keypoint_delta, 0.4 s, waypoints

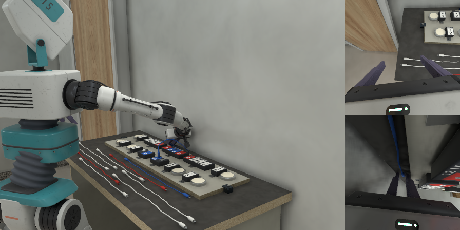R -22 535 1764, -28 58 77, -94 -1 -34, 23. L -611 410 1820, 39 82 42, 73 0 -68, 128. Base. Camera 554, -1 21 98, 100 3 0

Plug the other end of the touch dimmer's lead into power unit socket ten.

R501500500477500492520500507 L500500500 B500500500
